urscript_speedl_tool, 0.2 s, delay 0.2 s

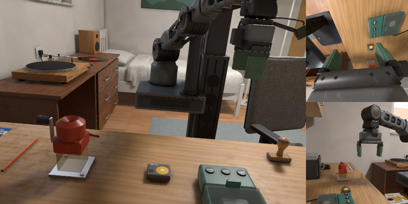R 237 97 551, 0 100 0, -6 0 -100, 91. Camera 371, 2 34 94, 100 -6 0

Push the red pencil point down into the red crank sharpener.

speedl(in_tool([-0.222, -0.018, 0.079, -0.03, 0.02, 0.14]), a=5)
rq_move(109)
